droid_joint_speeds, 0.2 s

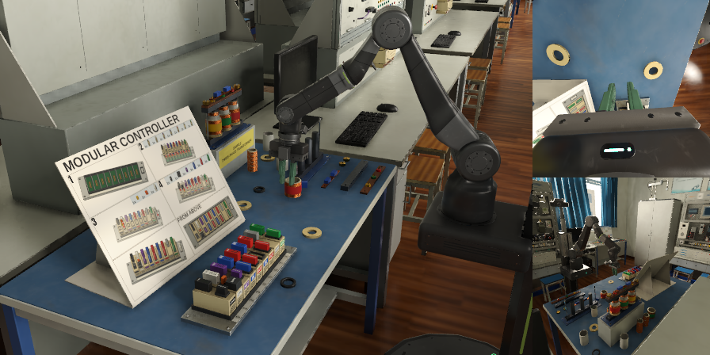R joints -19 43 81 8 54 103, 578 135 146, 0 12 -99, -100 -2 0, 21. Torso joints 488. Base. Camera -96 1613 886, 41 -81 -41, -89 -45 -1

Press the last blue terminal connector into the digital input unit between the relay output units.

[0.58, -0.04, 0.06, 0.28, -0.17, 0.34, 0.81, 0.000, 0.000, 0.000, 0.00]
